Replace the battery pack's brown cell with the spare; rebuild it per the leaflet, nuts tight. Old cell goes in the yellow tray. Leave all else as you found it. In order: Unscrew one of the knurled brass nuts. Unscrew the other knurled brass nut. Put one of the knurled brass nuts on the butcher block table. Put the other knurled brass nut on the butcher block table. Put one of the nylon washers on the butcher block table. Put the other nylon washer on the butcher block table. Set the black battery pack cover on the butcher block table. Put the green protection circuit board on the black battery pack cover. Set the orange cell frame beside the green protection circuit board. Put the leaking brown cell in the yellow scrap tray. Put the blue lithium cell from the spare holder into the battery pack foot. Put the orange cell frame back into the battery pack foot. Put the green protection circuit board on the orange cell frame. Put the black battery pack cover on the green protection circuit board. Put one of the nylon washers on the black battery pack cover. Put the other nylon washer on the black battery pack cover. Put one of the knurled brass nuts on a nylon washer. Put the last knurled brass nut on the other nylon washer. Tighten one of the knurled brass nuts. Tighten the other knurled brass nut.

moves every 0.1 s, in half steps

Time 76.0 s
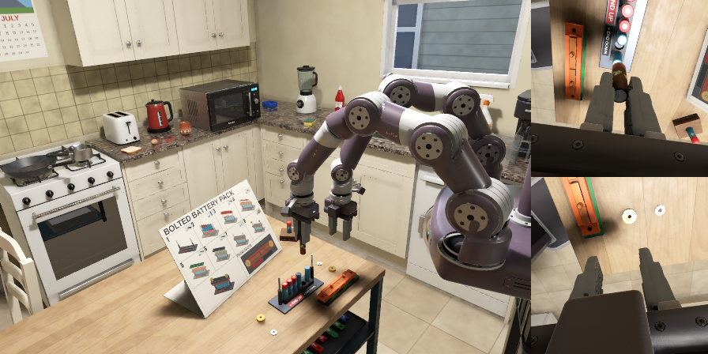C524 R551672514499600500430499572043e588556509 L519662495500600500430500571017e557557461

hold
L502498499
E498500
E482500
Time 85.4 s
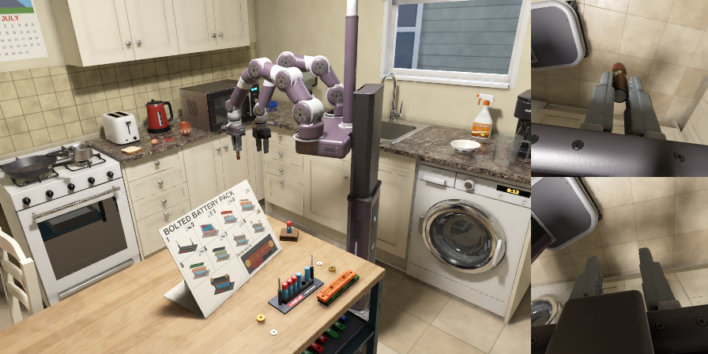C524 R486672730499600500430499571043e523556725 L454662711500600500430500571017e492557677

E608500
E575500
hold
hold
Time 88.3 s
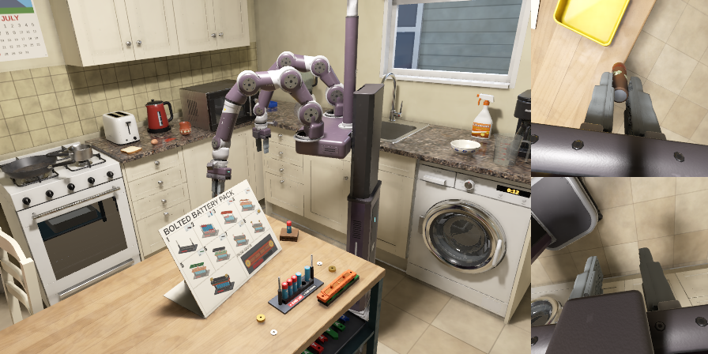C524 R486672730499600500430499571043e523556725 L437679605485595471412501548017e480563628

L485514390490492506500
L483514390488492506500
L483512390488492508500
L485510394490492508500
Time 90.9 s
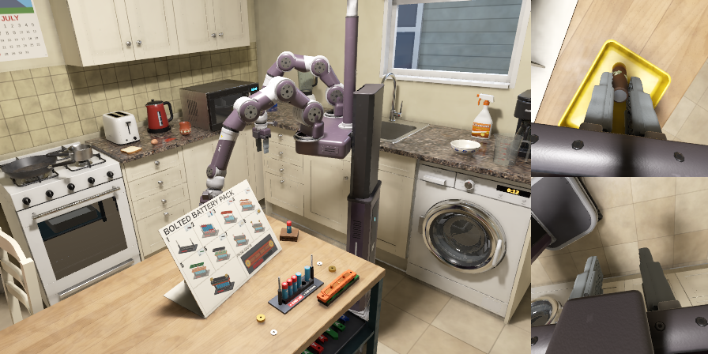C524 R486672730499600500430499571043e523556725 L432696571483590460408500540018e478586609

L506506510
L511510520
L515516528502500500509
L513520528
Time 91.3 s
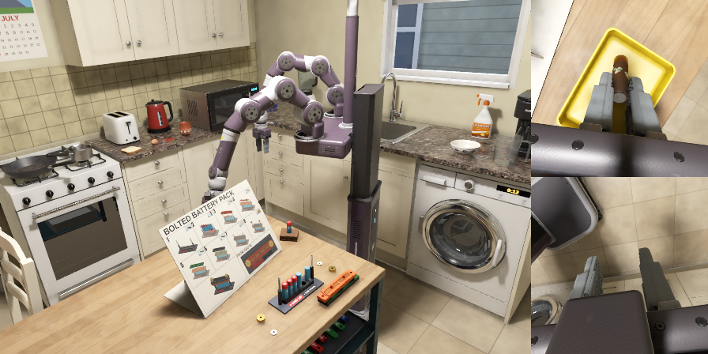C524 R486672730499600500430499571043e523556725 L434698574482590460408500540018e478587611

L513524526
L513526522
L510524518
L508520514
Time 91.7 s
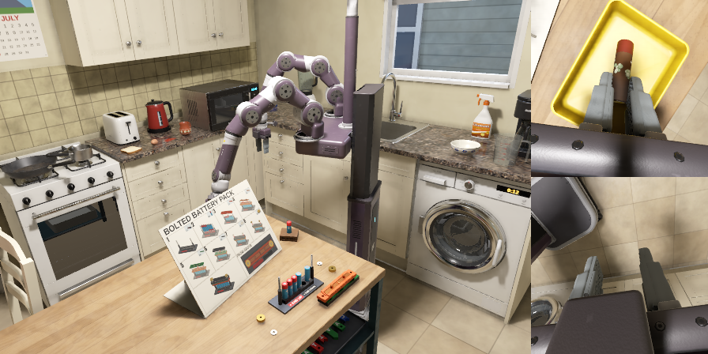C524 R486672730499600500430499571043e523556725 L436704578483590460408500540018e479592613

L506512508
hold
hold
hold
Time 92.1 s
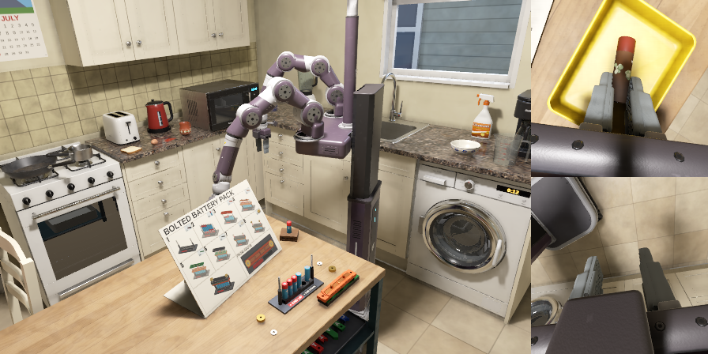C524 R486672730499600500430499571043e523556725 L436706579482590460408500540018e479593614

L504498500500500500512
hold
hold
hold
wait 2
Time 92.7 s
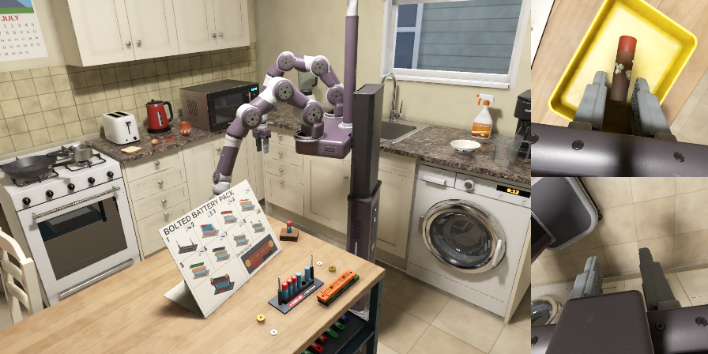C524 R486672730499600500430499571043e523556725 L436706579483590460408500540030e479593614

L504484506
L508462516
L511434520
L508410516
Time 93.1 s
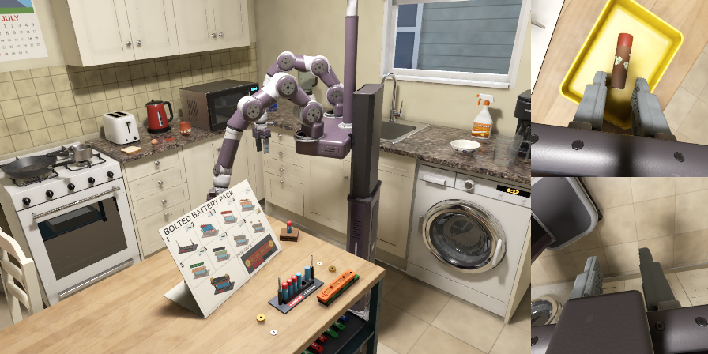C524 R486672730500600500430499571043e523556725 L437696582482590460408500540030e481586615

L506408508
L504424504
L504452502
L502478500
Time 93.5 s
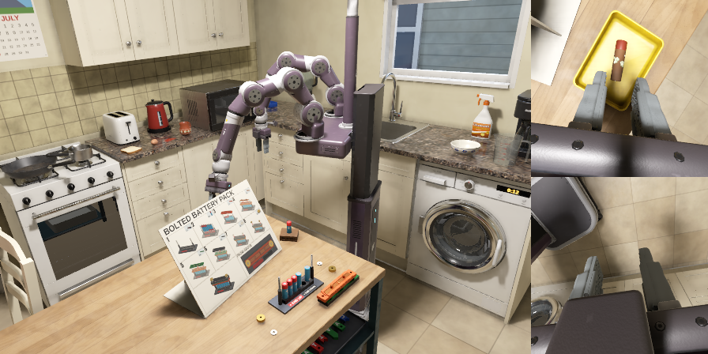C524 R486672730500600500430499571043e523556725 L438683583482590460408499540030e483572617

hold
hold
hold
L504496502
L504496506
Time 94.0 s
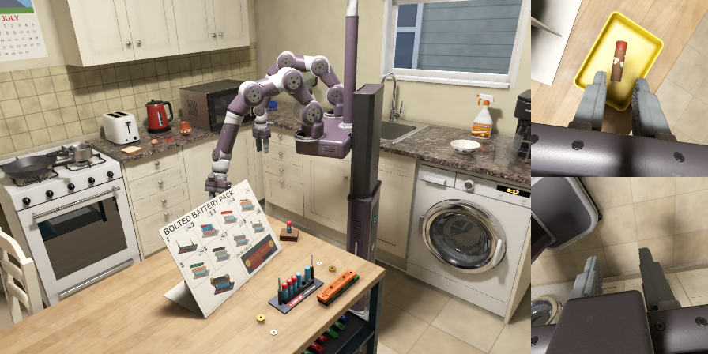C524 R486672730499600500430499571043e523556725 L438683583483590460408500540030e483572617

L511496528502504498500
L517496554506506496500
L524494583510510494500
L533494603512512492500
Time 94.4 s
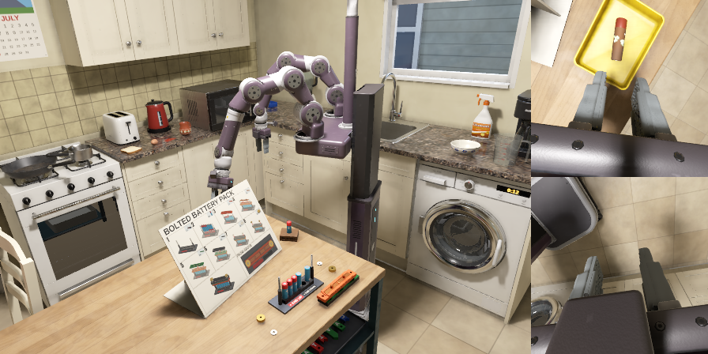C524 R486672730500600500430499571043e523556725 L440682593483592464410501544030e483569622

L535494613512512492500
L535494615514512492500
L535494613516514492500
L535494613514514490500
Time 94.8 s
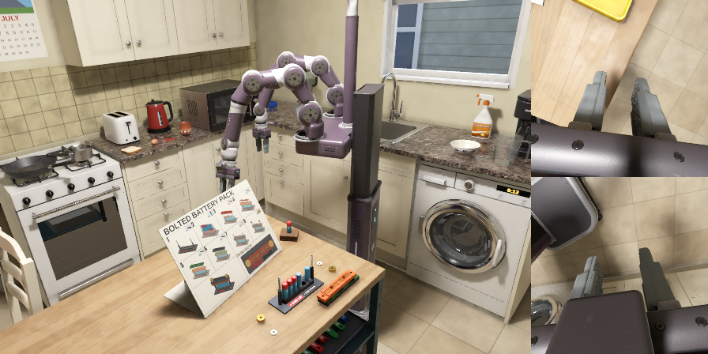C524 R486672730500600500430499572043e523556725 L447681617486596474415502552030e484563633

L537494613514514490500e502480556
L537496615514512490500
L537494615516512492500
L537494615516514492500
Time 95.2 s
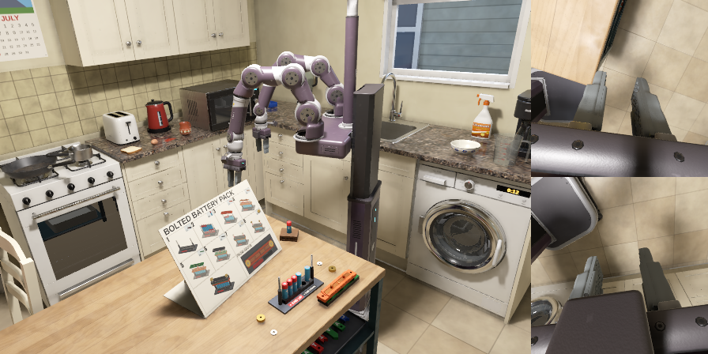C524 R486672730500600500430499571043e523556725 L454680641491598484420502560030e485559645

L537494613516514490500
L537496613514514490500
L535496613514512492500
L535496609514512492500
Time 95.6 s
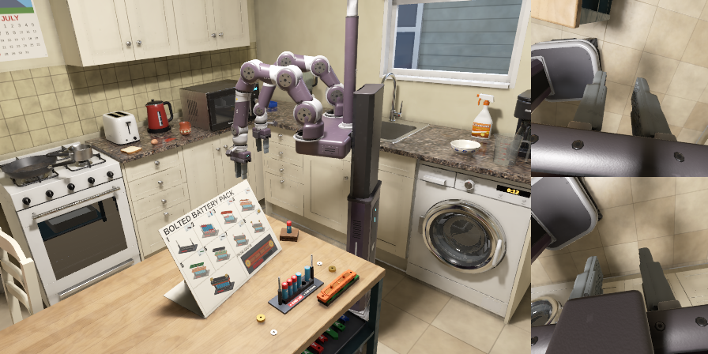C524 R486672730500600500430499571043e523556725 L461679664496600493427502568030e484556659

L530496589512510492500
L522496563510508494500
L513496536
hold
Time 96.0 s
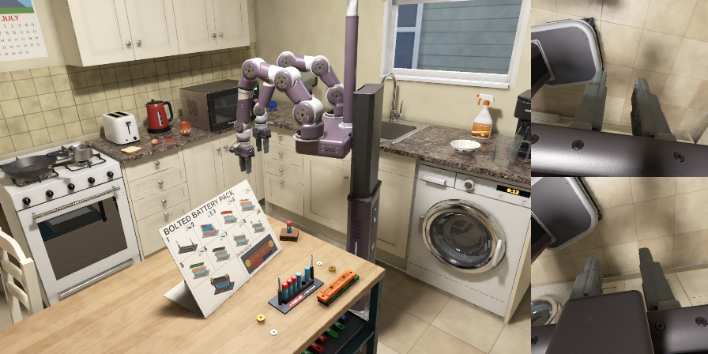C524 R486672730499600500430499571043e523556725 L466679678500600499431501572030e486556667

hold
L500498500502500500500
hold
hold
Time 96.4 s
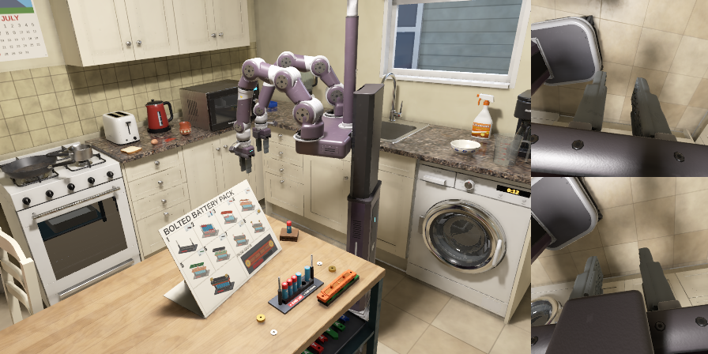C524 R486672730499600500430499571043e523556725 L466679678500600500431500572030e486556667

hold
hold
B496499500
B485495501
B470491503
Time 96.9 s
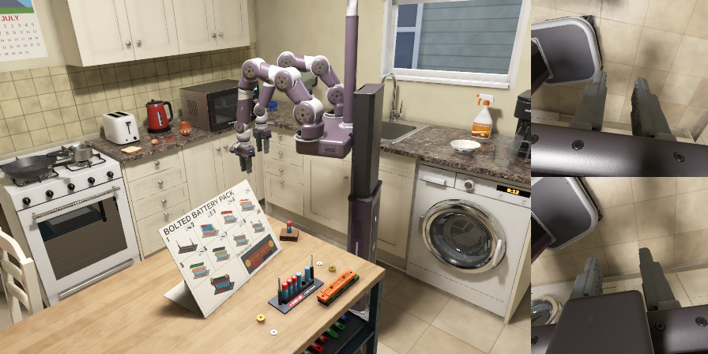C524 R487673729500600500430500571043e526556725 L467679678500600500431500572030e488555666

B457487504
B449484505
B446483505
B450484505
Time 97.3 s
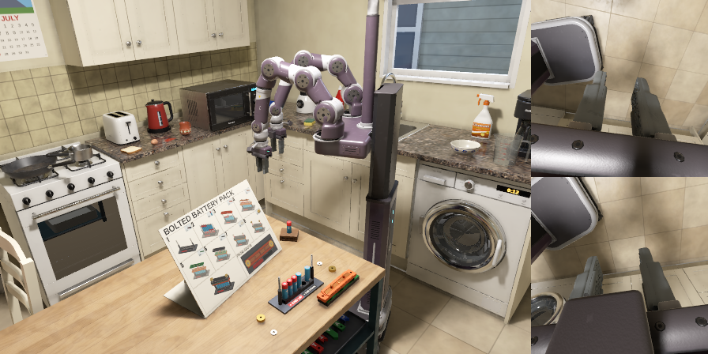C524 R509672724499600500429499570043e546555720 L490678673500600500430500571030e509555661

B459487503
B473491502
L492504502 B488496501
hold
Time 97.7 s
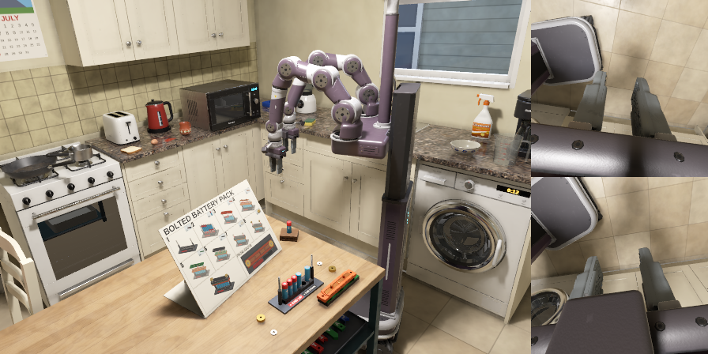C524 R522672722499600500429499570043e558556718 L503678670499600500429499571030e522556659

hold
hold
hold
hold
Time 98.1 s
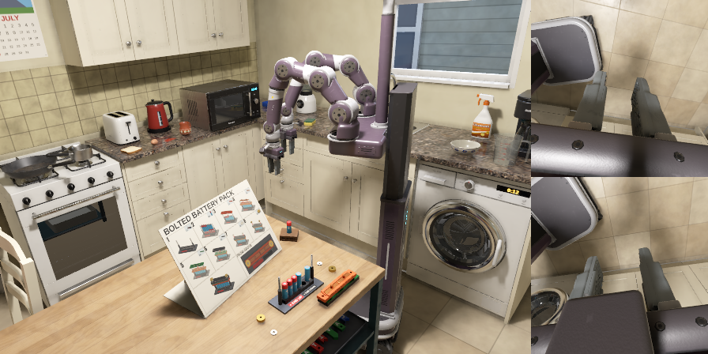C524 R520672722500600500429500570043e558556718 L501679670500600500429500571030e521556659

hold
hold
hold
L502500474500496500500
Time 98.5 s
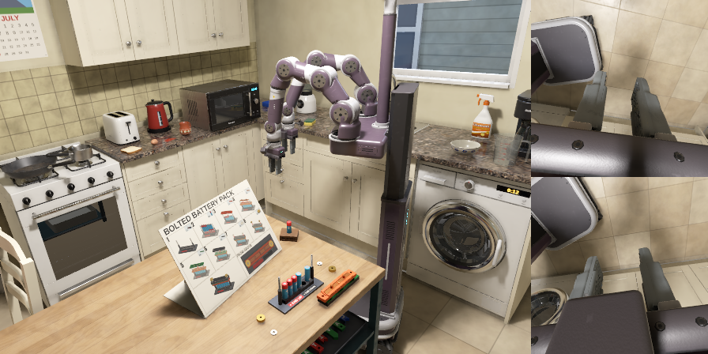C524 R520672722499600500429499570043e558556718 L501679670500600500429500571030e521556659

L508502442500490500500
L514504412500484500500
L513504396500482500503
L511504388500482500500
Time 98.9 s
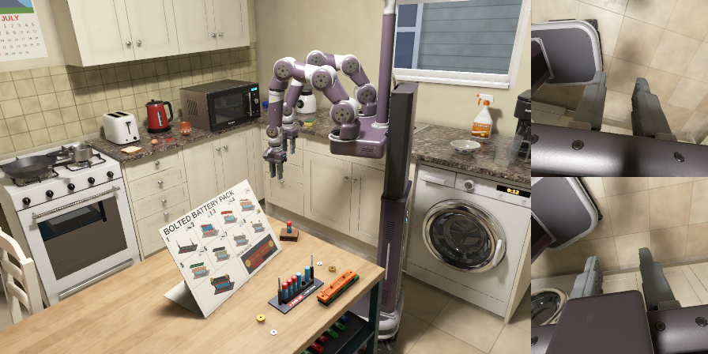C524 R521672722499600500429499570043e558556718 L503680654500600500423500563033e518555648

L513506386500480500500
Re496502500 L513506386498480500500e496506410
L513506386498480500500
L513506386500480500500
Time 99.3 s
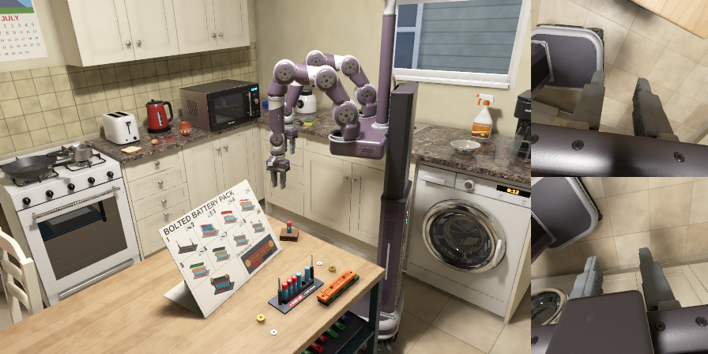C524 R520672722499600500429499570043e557556718 L505682630500600500414500552033e517555629

L513506388500480500500
L511506388500480500500
L511504386500480500503
L509502386500480500500
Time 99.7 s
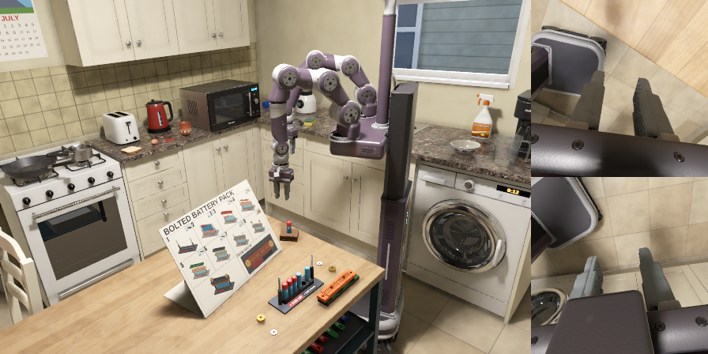C524 R520672722499600500429499570043e557556718 L508684606500600500408500538036e517557609

L507504386500480502500
L509504388500482502500
L509504392498482500500
L512504410498484500500
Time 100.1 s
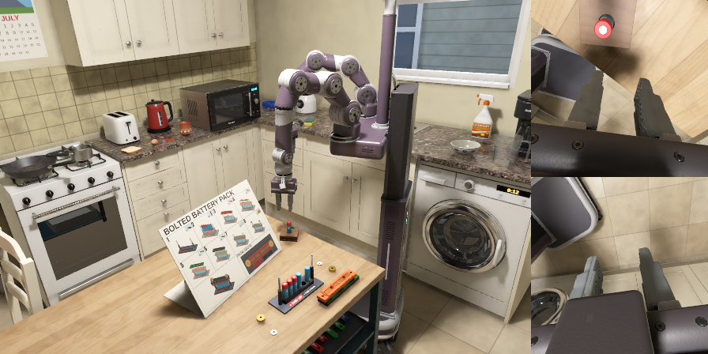C524 R520672722499600500429499570043e557556718 L509685583500600501403500525036e523560591

L510502436498488500500
L504500466
L502498488
hold
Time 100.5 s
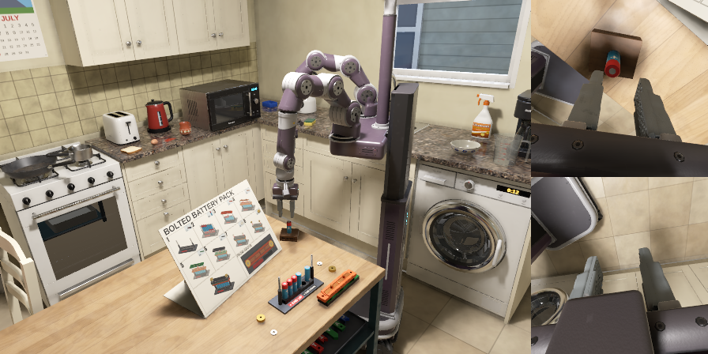C524 R520672722499600500429499570043e557556718 L510685574500600500402500520036e525561586

hold
hold
hold
hold
L502500502
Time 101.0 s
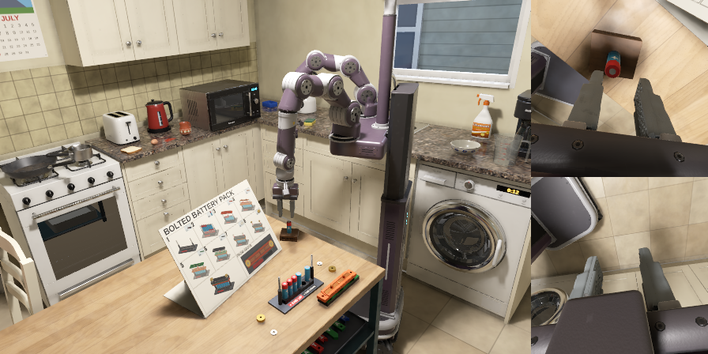C524 R520672722499600500429499570043e557556718 L510685574500600500402500520036e525561586

hold
hold
hold
L510502496
L518510490
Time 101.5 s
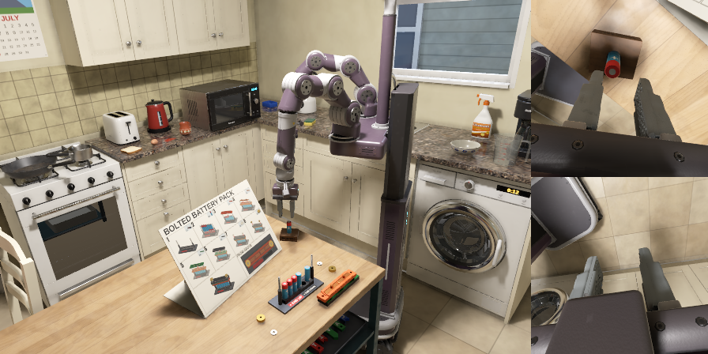C524 R520672722499600500429499570043e557556718 L510686574500600500402500520036e525561586

L516524492
L508536496
L502538500
L500530502
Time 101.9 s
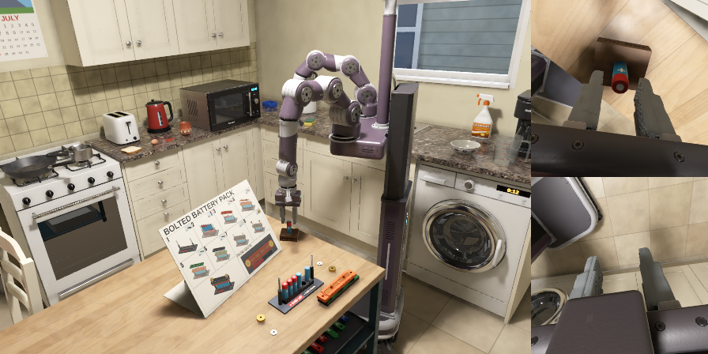C524 R520672722499600500429499570043e557556718 L512693572500600500402500520036e524568583

L500516500
L504506502
L504500500
hold
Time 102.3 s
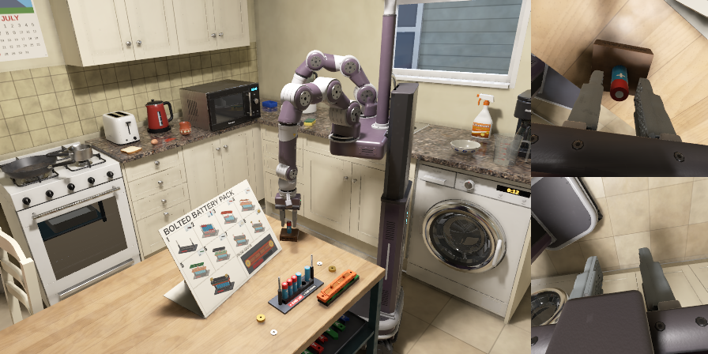C524 R520672722499600500429499570043e557556718 L512696572500600500402500520036e524570582

L502498500500500500476
hold
hold
hold
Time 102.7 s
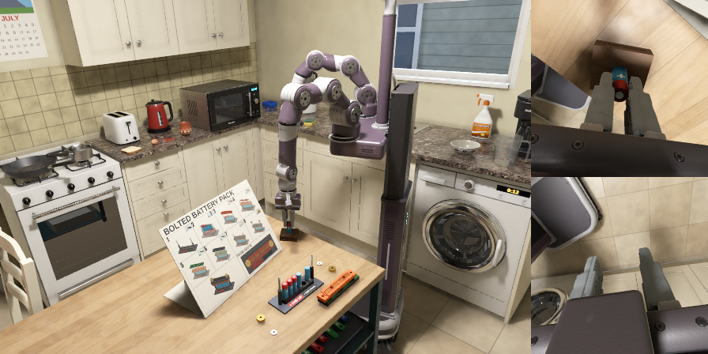C524 R520672722499600500429499570043e557556718 L512696572500600500402500520017e524570582

hold
L502498502500500502494
hold
L502498500500500500500
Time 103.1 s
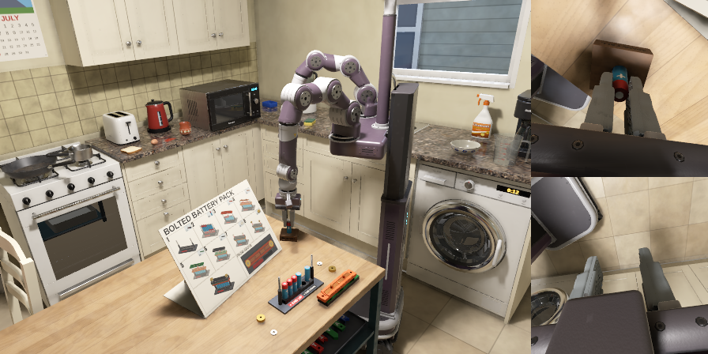C524 R520672722499600500429499570043e557556718 L512696572500600500402500520017e524570582

hold
hold
L502472502
L502448508
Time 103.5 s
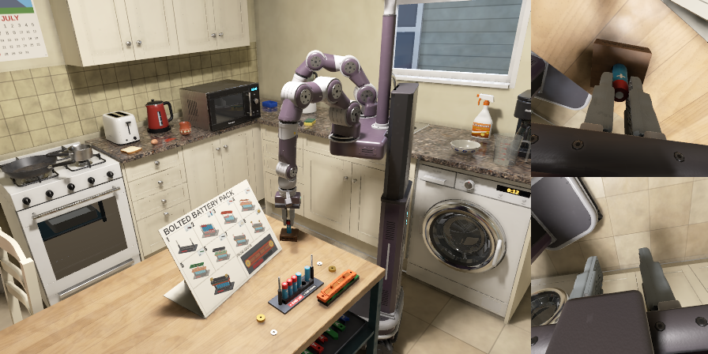C524 R520672722500600500429499570043e557556718 L512692572500600500402500520017e524568582

L500450534500506500500
L498466566500512500500
L494474592500516500500
L491476606502518500500
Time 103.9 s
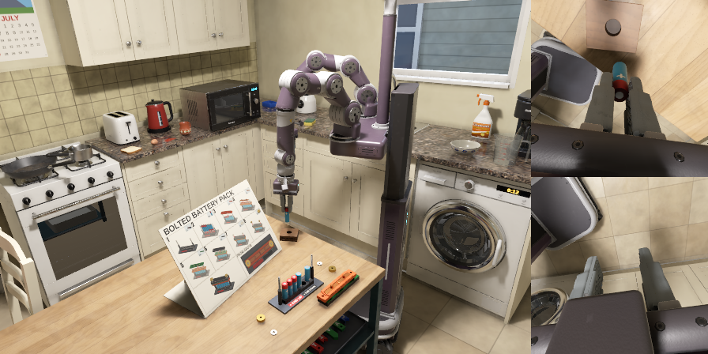C524 R520672722499600500429499570043e557556718 L510685587500600499404500529017e523560592

L491476612502520500500
Re498500500 L493476612500520500500e493478594
Re496500500 L493476612500520498500e503480598
L491474612500520498500
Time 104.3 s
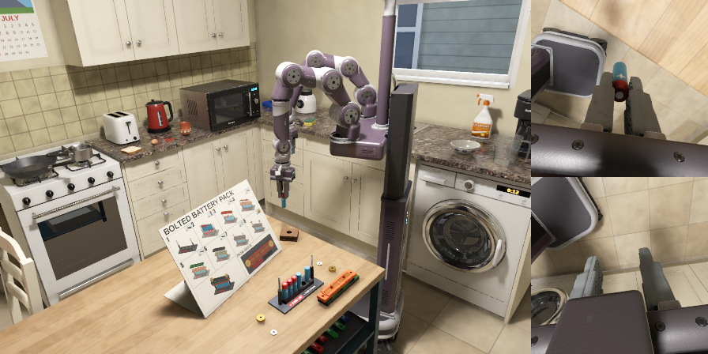C524 R520672722500600500429499570043e557556718 L508681611500600500409500542017e520555611

L489474612500522500500
L491476612500520500500
L491478612502520500500
L491478614502520500500
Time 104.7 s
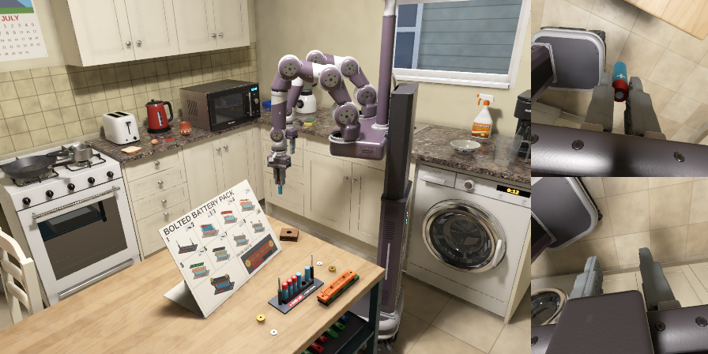C524 R520672722500600500429499570043e557556718 L505676634500600499417500555017e521551631

L493476614502520500500
L491476614502520500500
L491476612502520500500
L491478608502520500500
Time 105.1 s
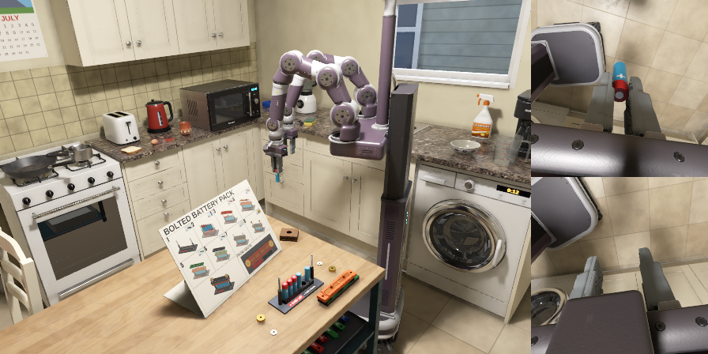C524 R520672722499600500429499570043e557556718 L503671657500600499426500567017e525548647

L492482590502516500500
L494486564502512500500
L498492534
L500496512
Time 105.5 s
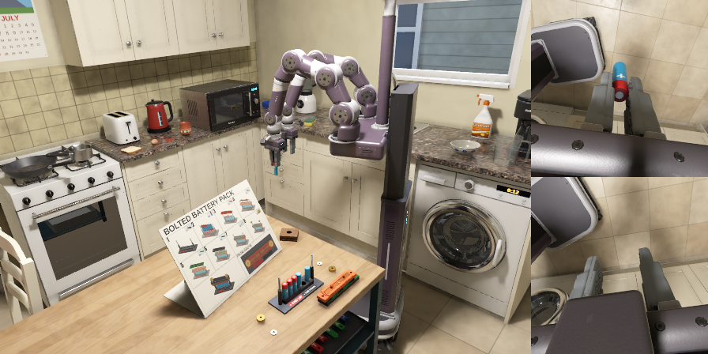C524 R520672722499600500429499570043e557556718 L502669669500600500431500572017e528548655

hold
hold
hold
hold
B497502500
